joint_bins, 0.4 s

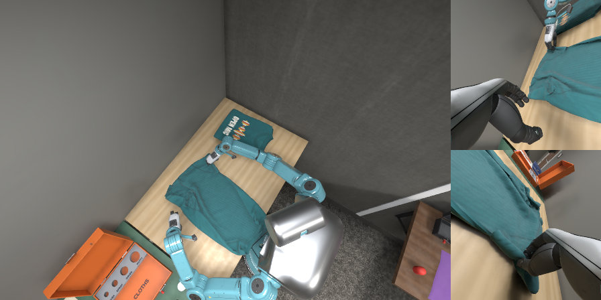R joints 65 21 -33 62 62 -71 -55, 674 -188 28, 19 -8 -98, 39 92 0, 0, tips 19 46 123, 19 61 123, 4 49 126. L joints 66 35 -21 104 58 -99 -4, 573 237 200, 5 7 -100, -79 62 0, 57, tips 16 -11 124, 21 -83 125, 4 -83 125. Torso joints 215. Base. Camera 279 205 1385, 25 -34 -91, -83 -55 -2

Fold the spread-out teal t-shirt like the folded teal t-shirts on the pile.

131 131 129 137 128 123 134 0 128 128 128 128 128 128 128 128 128 131 133 124 130 133 131 131 152 128 128 128 128 128 128 128 128 128 120 128 128 128
